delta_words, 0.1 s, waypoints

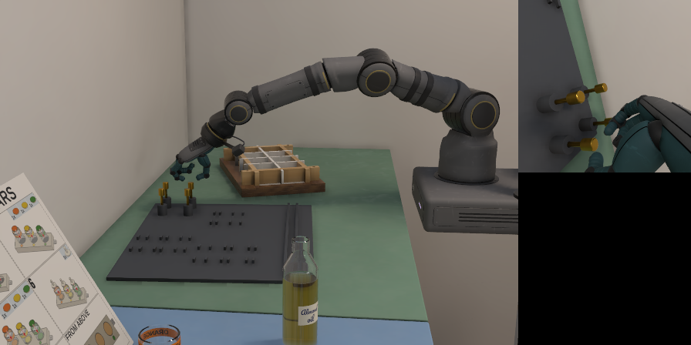R -165 455 1660, -8 93 37, -97 0 -22, 15, tips 14 21 91, 14 59 92, 5 37 62. Base. Camera 1370, 0 25 97, 100 1 0

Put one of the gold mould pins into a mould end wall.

R down 16 open 1t500500501i500500500m500500500 B500500500
